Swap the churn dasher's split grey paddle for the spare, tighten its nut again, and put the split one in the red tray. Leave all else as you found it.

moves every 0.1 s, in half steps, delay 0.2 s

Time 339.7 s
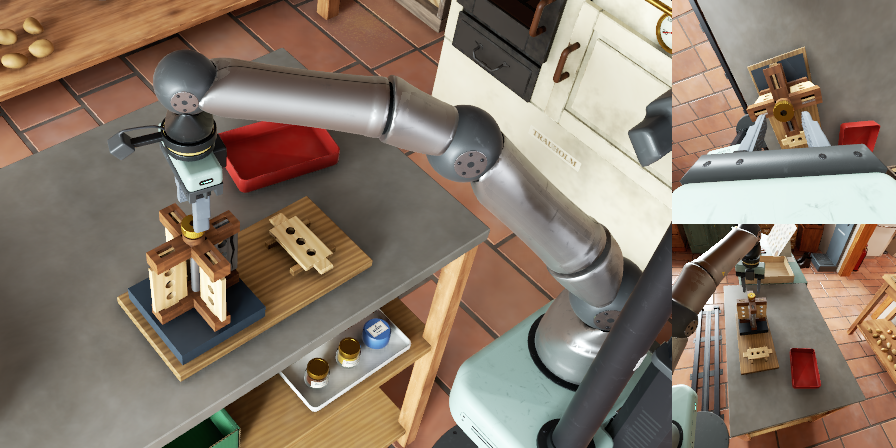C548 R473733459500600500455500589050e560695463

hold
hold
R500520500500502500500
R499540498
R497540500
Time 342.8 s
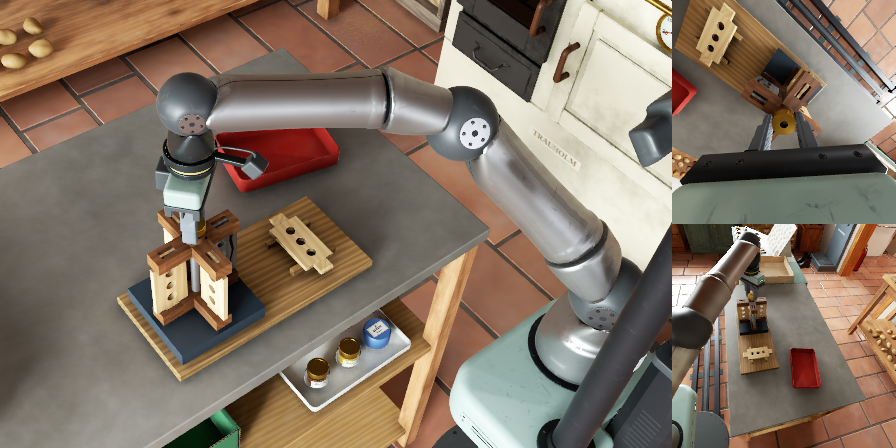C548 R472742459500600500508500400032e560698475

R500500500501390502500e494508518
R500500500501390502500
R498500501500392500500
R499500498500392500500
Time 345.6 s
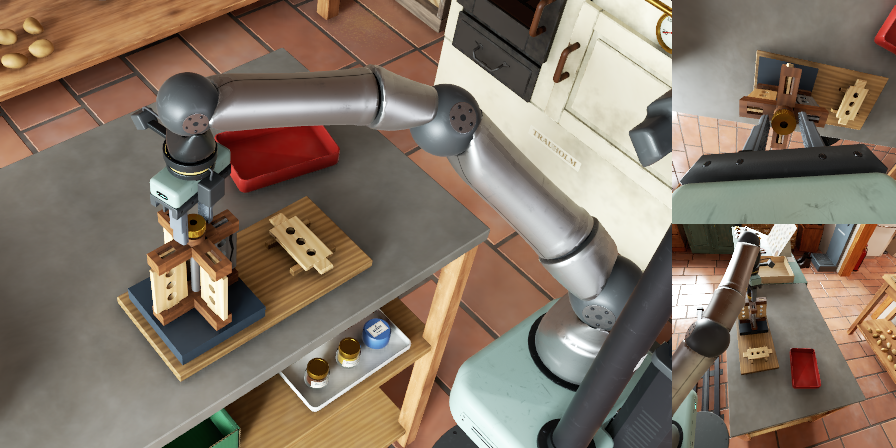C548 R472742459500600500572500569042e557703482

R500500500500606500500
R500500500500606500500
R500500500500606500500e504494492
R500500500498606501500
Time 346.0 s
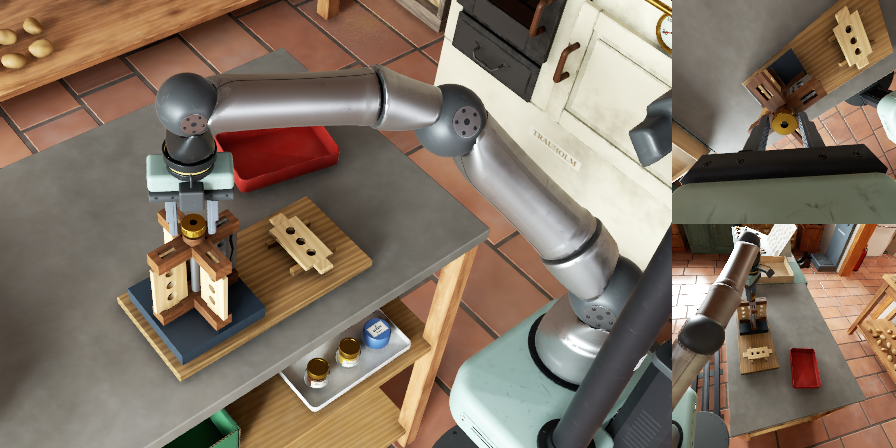C548 R472742459500600500600500494042e559701479

R501500502498606501500
R502498499500606500500
R499500498500606500500
R500500500500606500500
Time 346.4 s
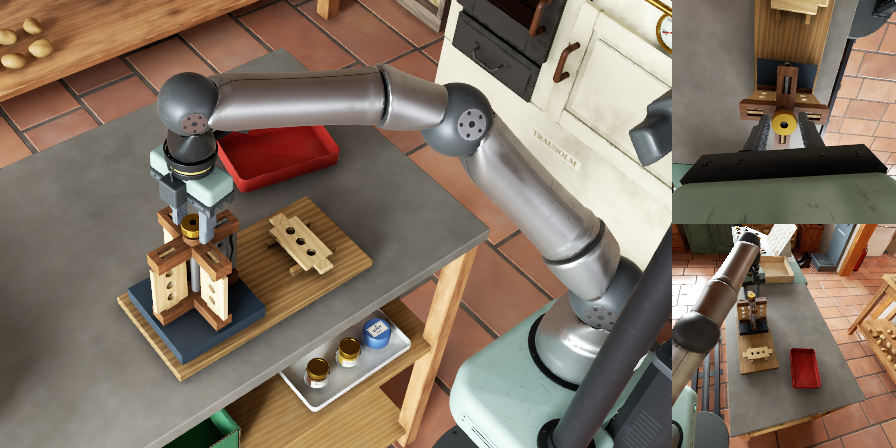C548 R472742459499600500563500423042e560698477

R500500500499606498500
R500500500498606501500e501494492
R500500500500608500500
R501500502500608500500
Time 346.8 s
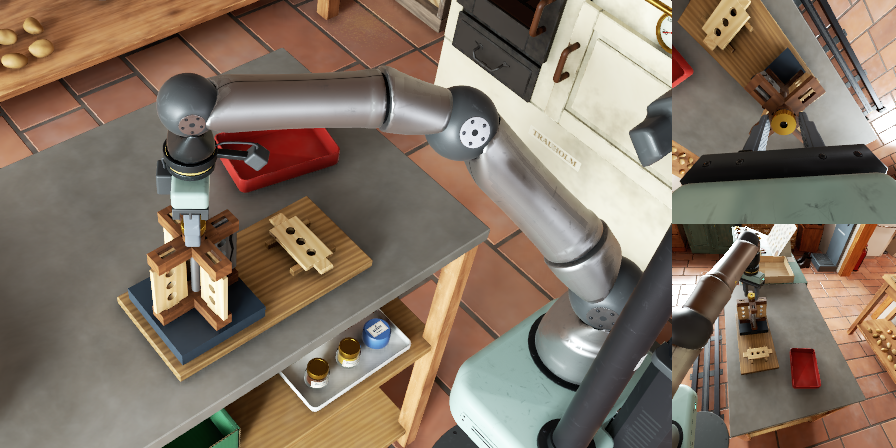C548 R472742459500600500487500401042e561697474

R499500498500606500500
R500498500498606501500
R500500500498606501500
R500500500500606500500
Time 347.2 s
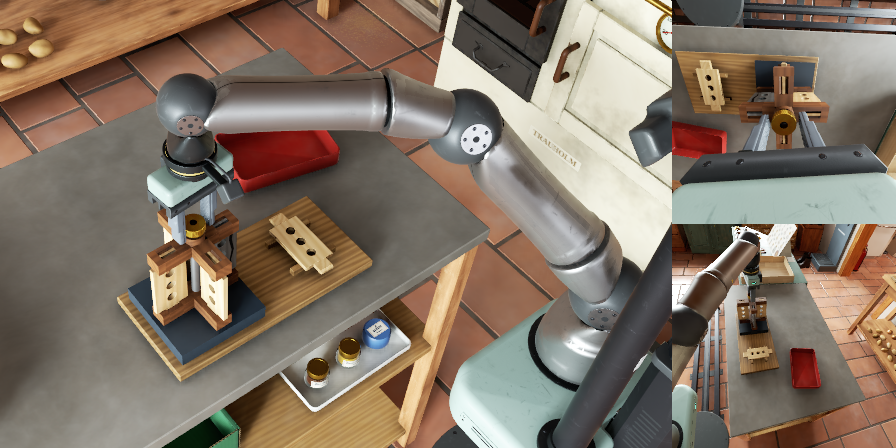C548 R472742459500600500418500443042e561695470

R500500500500606500500
R500500500500606500500e502496493
R500500500500606500500
R498500501500608500500
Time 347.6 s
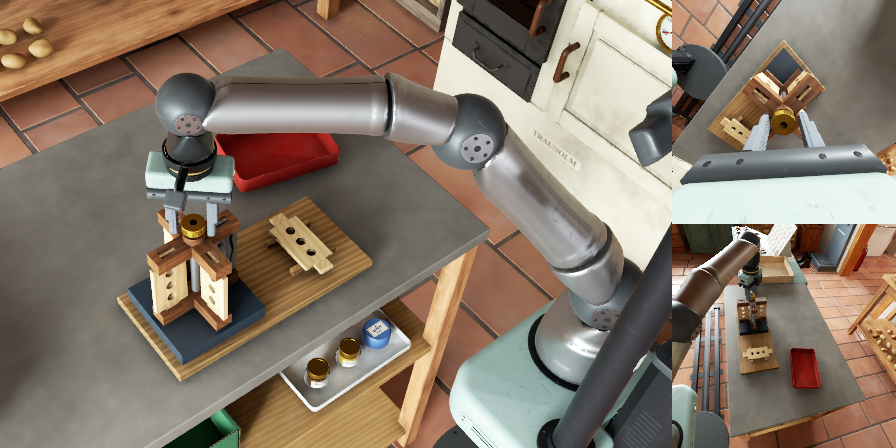C548 R472742459500600500402500521042e562694467

R500498500498600501500
R500500500498560501500
R500502500500520500500
R500500500
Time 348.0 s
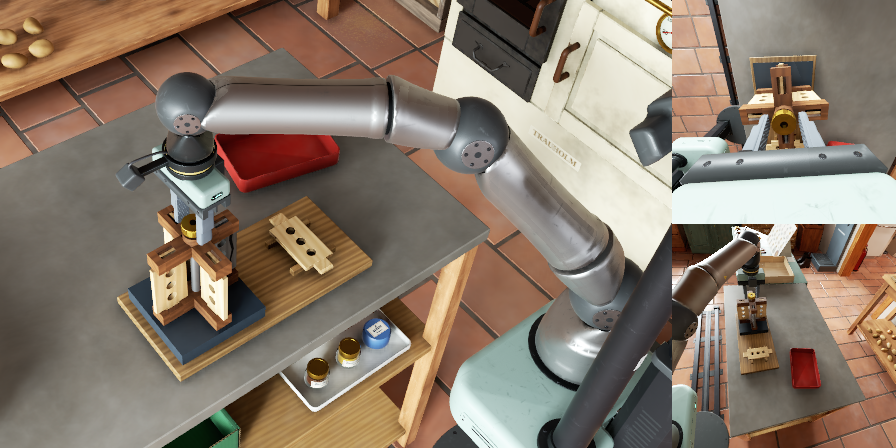C548 R472742459500600500439500579042e562694465

R500500500500498500478
hold
R500500500500500500500
hold
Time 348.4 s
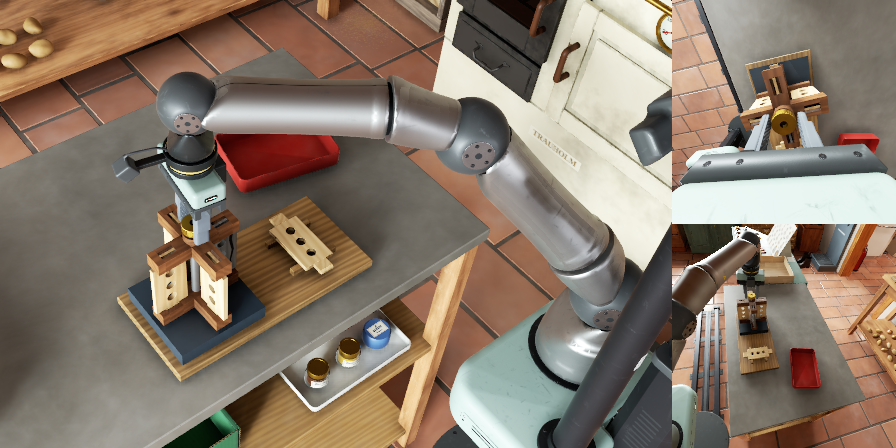C548 R472742459500600500446500584032e562693465

R500500500500492500500
R500500500500454500500
R500500500500414500500
R500500500500396500500
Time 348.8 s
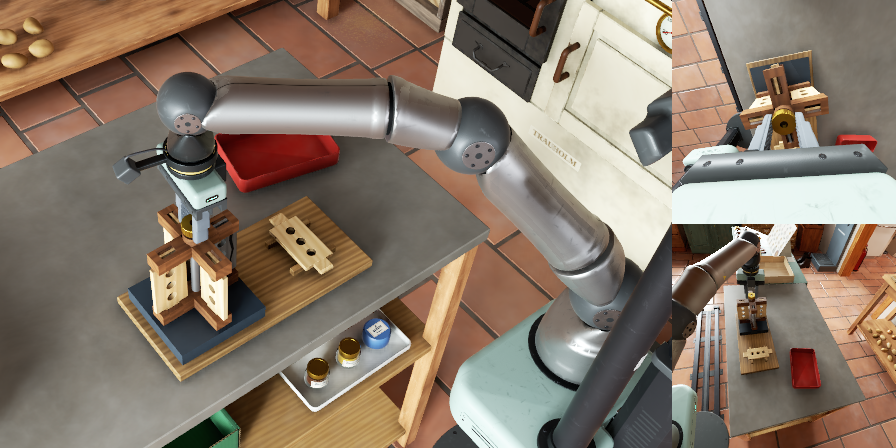C548 R472742459500600500434500575032e562694465

R500500500500394500500
R500500500500394500500
R500500500500394500500
R500500500501394502500e498506520
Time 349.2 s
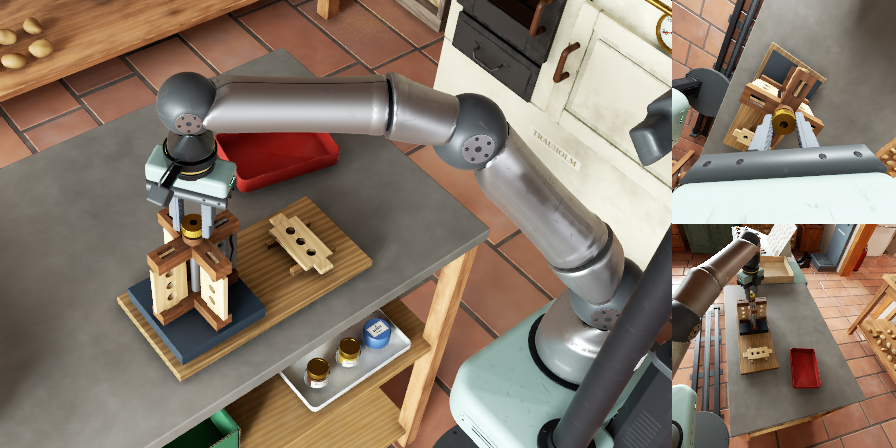C548 R472742459500600500400500504032e562694468

R500500500501392502500
R498500501500394500500
R498500501500394500500
R500500500500392500500
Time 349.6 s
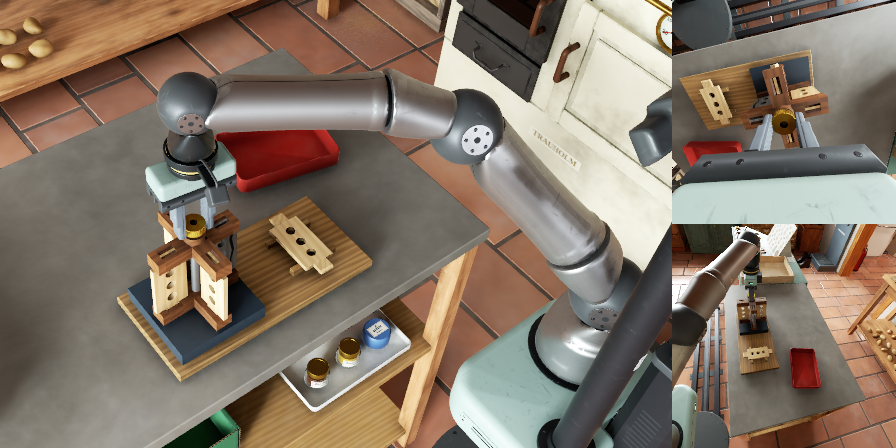C548 R472742459500600500422500437032e561695471

R500500500501394502500
R500500500501394502500
R500500500500394500500e496510520
R500500500500394500500
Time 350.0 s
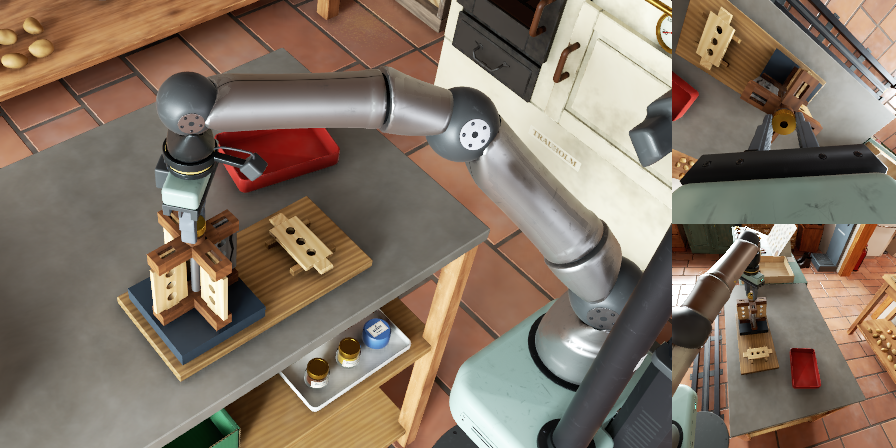C548 R472742459500600500504500400032e561697474

R498500501500394500500
R500500500501392502500
R500500500501392502500
R500500500501394502500
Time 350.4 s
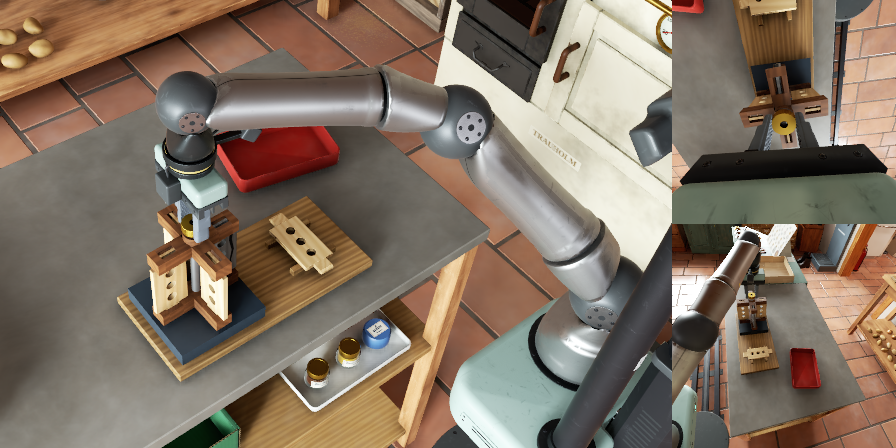C548 R472741459500600500576500435032e559699478

R497500500500394500500
R498500501500394500500e493514516
R500500500501392502500
R500500500501392502500
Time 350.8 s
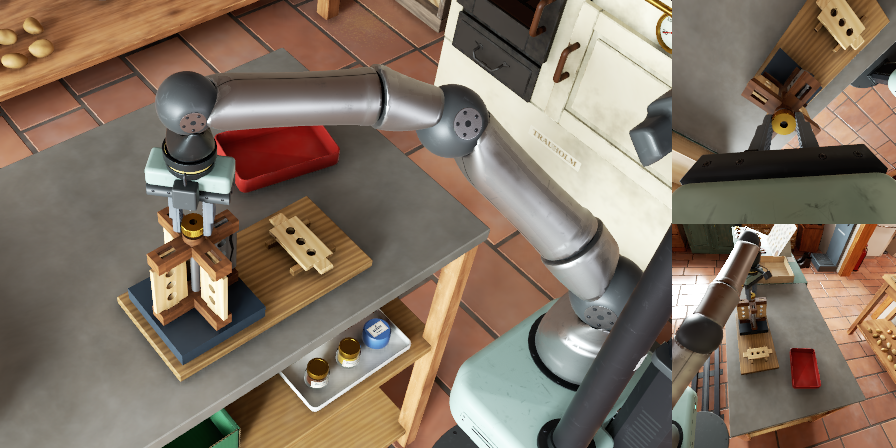C548 R472741459500600500599500511032e558702480

R499500498500394500500
R500500500500394500500
R500500500500394500500e496516514
R500500500500394500500
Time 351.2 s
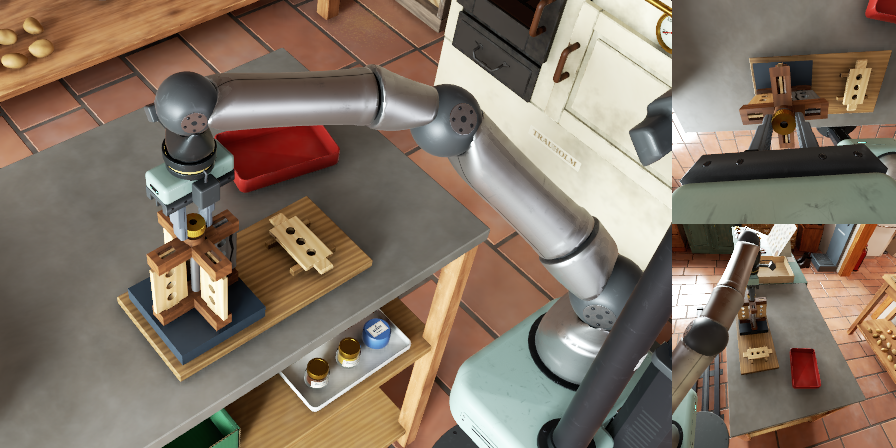C548 R472741459500600500567500574032e557703482

R500500500500400500500
R500500500500438500500
R500500500500480500500
hold
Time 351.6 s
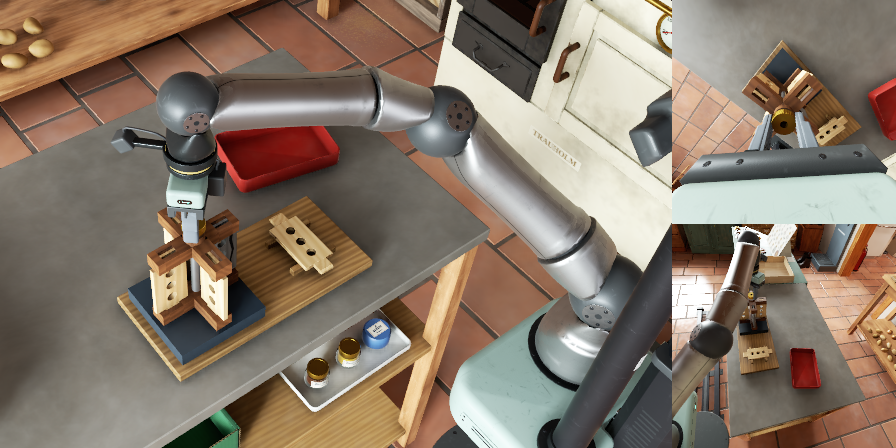C548 R472741459500600500497500600032e556706484

hold
R500500500500500500510
hold
R500500500500508500500
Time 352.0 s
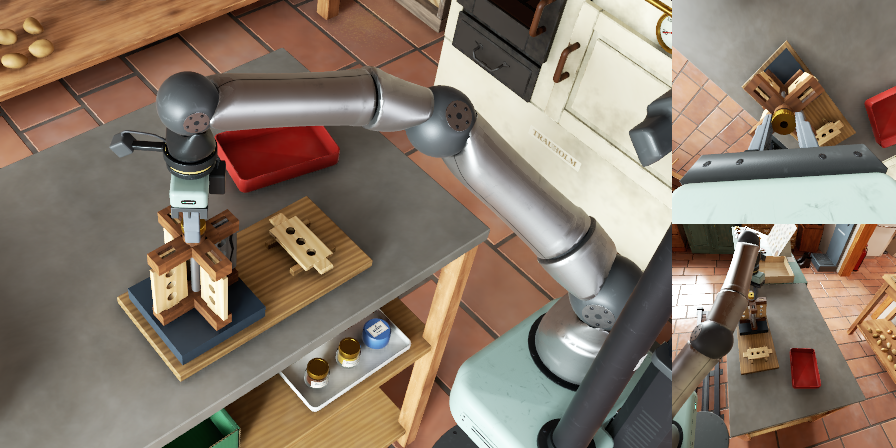C548 R472741459500600500495500600042e556706484

R500500500500546500500
R500500500500586500500
R500500500500604500500e503492495
R500500500500606500500
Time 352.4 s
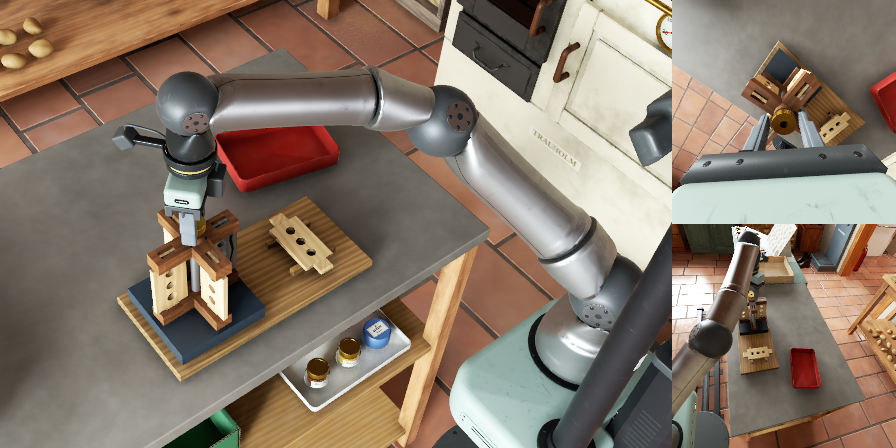C548 R472741459500600500529500596042e557705483

R500500500498606501500
R499500498498606501500
R500500500500606500500
R500500500500608500500
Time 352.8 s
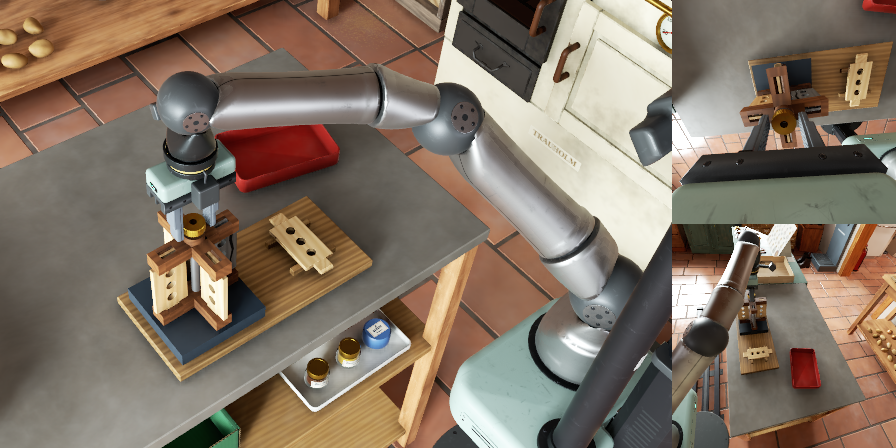C548 R472741459499600500590501544042e558702482

R500498500500608500500e502494490
R498500501500606500500
R500500500500606500500
R502498499500606500500
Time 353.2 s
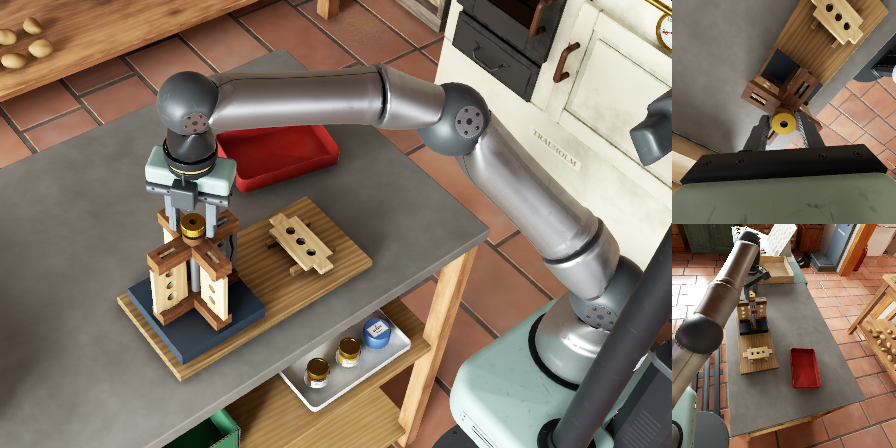C548 R472742459499600500593501463042e559700479

R500502500499606498500
R500500500498606501500
R500500500500606500500
R500500500500606500500e502498490
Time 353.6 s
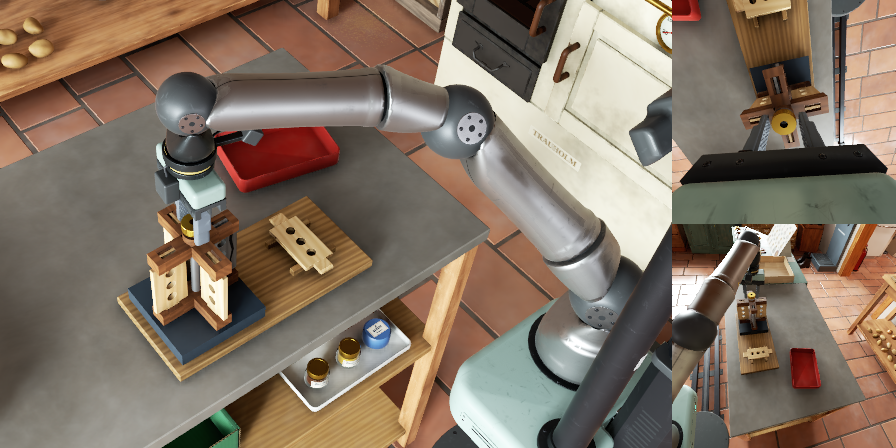C548 R472741459499600500537500407042e560698476

R498500501500606500500
R501498502498606501500
R500500497498606501500
R500500500500608500500
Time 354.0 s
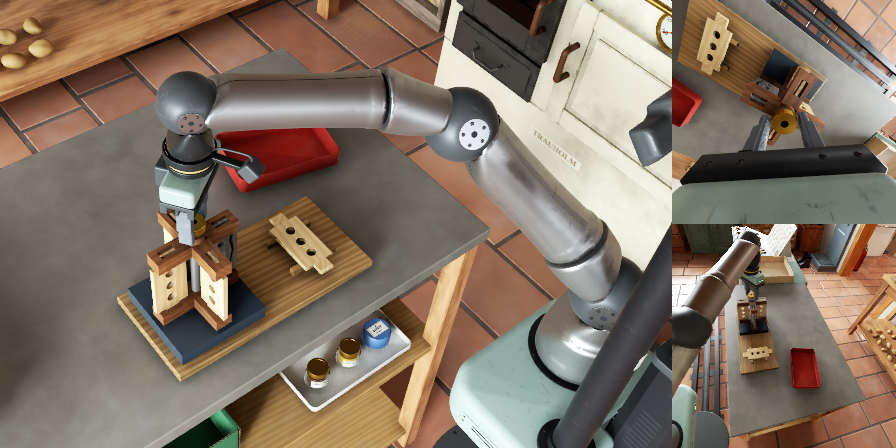C548 R472741459499600500457500410042e561696473

R500500500500608500500
R500500500500606500500
R500500500498606501500
R500500500498606501500
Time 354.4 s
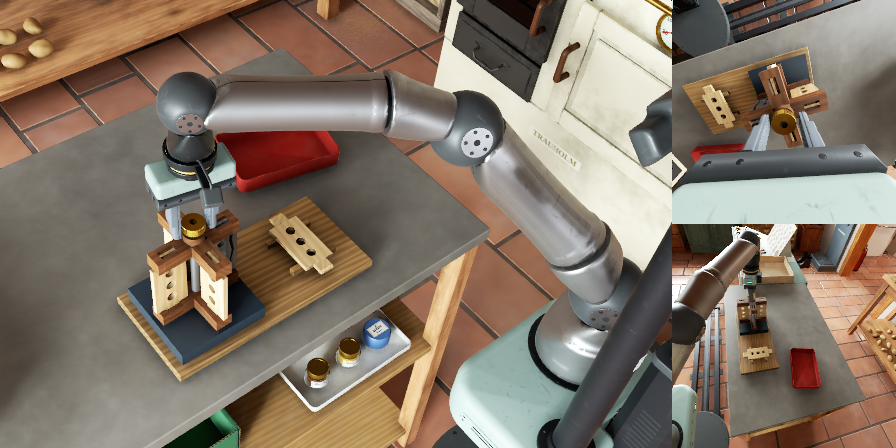C548 R472741459500600500404500471042e561695469

R501500502500606500500e501498492
R500500500500606500500
R500500500500606500500
R500498500500600500500
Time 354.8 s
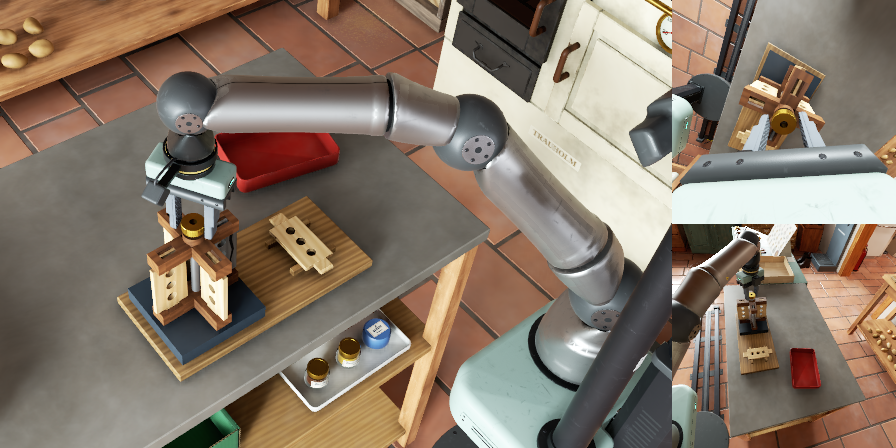C548 R472742459500600500413500550042e562694466

R499500498500560500500
R500500500500520500500
hold
R500502500500500500478
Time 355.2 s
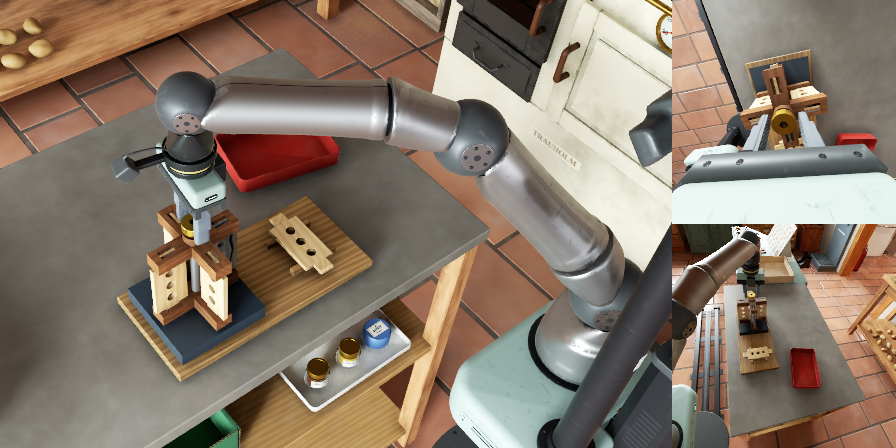C548 R472741459500600500446500584042e562694464

hold
R500500500
hold
R500500500500492500500
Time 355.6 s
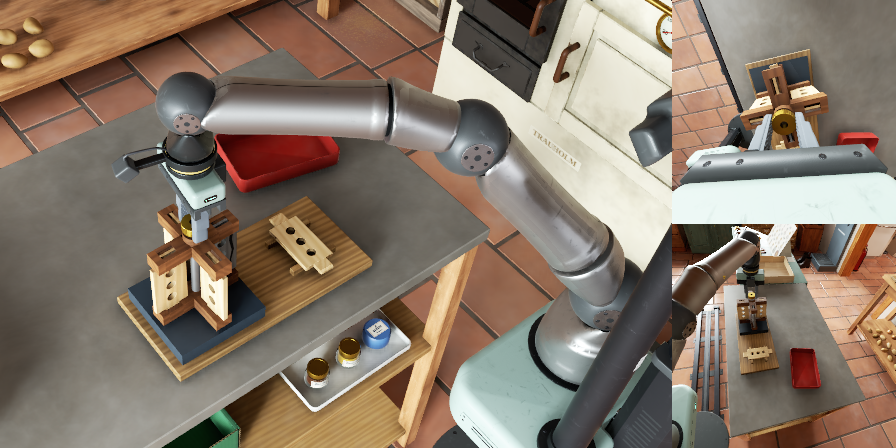C548 R472741459500600500446500584032e562694464

R500500500500454500500
R500500500500414500500
R500500500500396500500
R500500500500394500500
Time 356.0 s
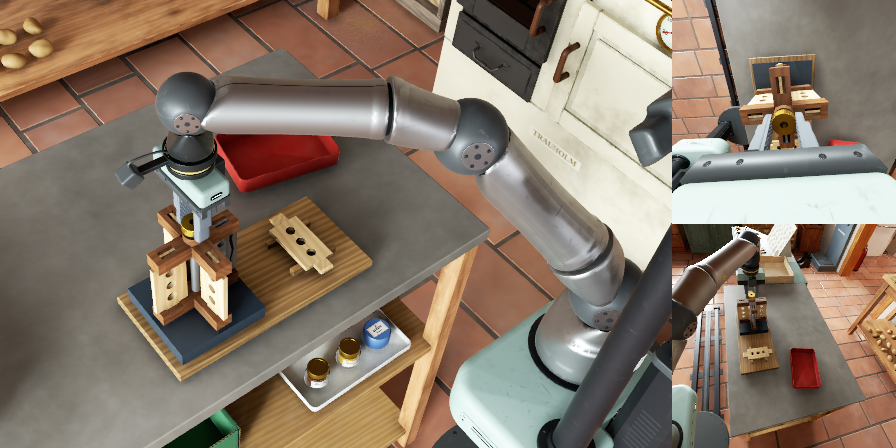C548 R472741459500600500421500561032e562694465

R500500500500394500500e497506521
R500500500500392500500
R500500500500392500500
R500500500500394500500
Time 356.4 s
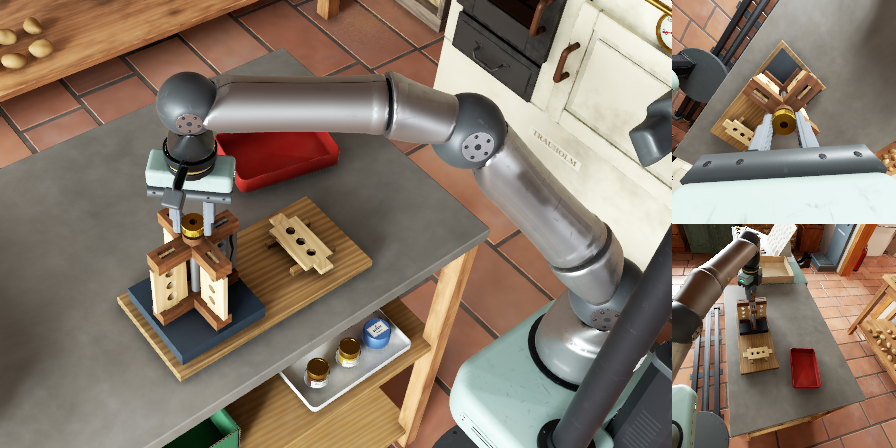C548 R472741459500600500400500494032e562695468

R498500501500394500500
R500500500500394500500
R500500500501394502500
R500500500501392502500
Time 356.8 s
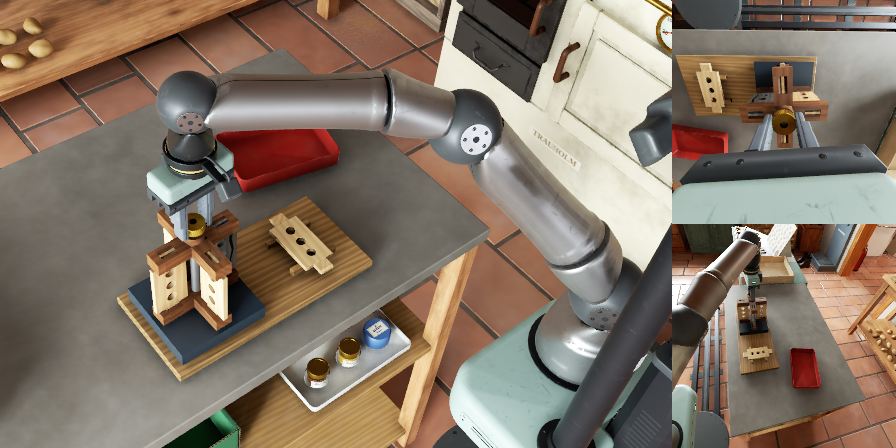C548 R472741459500600500445500417032e561696472

R498500501502392499500e496512517
R498500501500394500500
R500500500501394502500
R500500500501394502500
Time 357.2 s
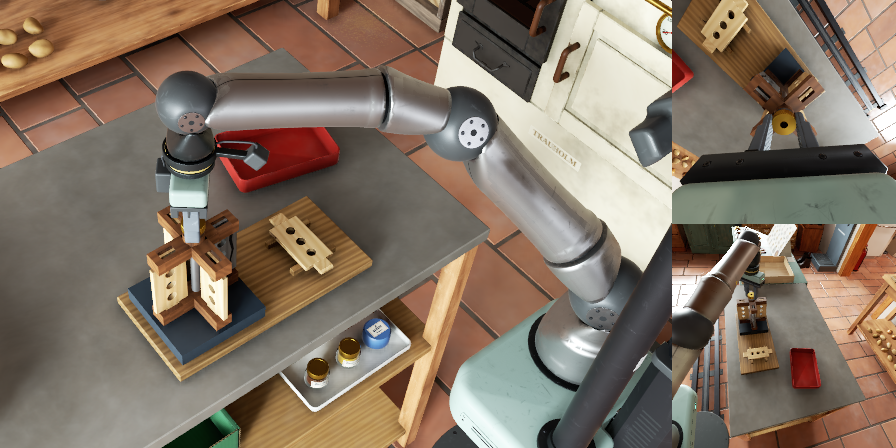C548 R472741459500600499524499403032e560698475

R500500500501394502500
R498500501501394502500
R499500498501392502500e493514516
R497500500501392502500
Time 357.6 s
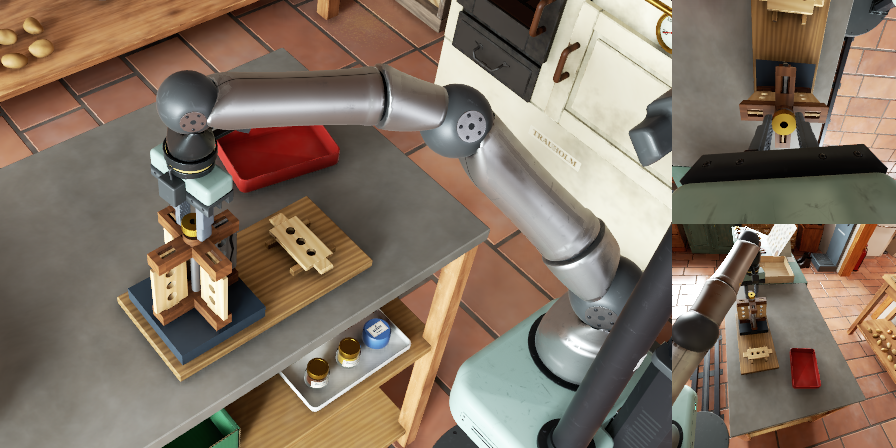C548 R472741459500600500587500451032e559700478

R498500501501394502500
R500500500501394502500
R500500500500392500500
R499500498500392500500
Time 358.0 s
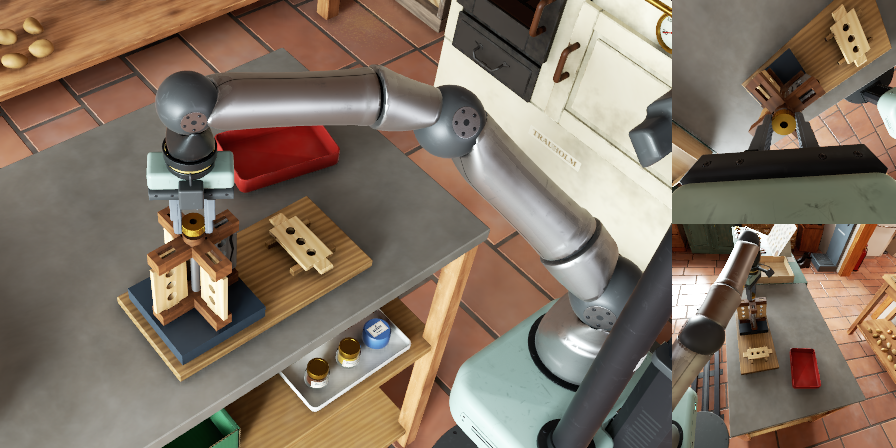C548 R472741459500600500595500531032e558702481

R500500500500394500500e494512515
R500500500500394500500
R500500500500394500500
R500500500500402500500
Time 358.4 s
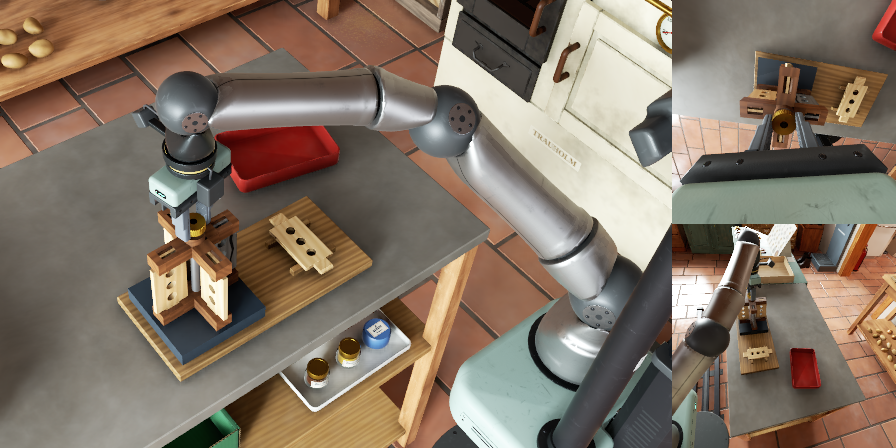C548 R472741459500600500542500591032e556705483

R500500500500438500500
hold
hold
hold
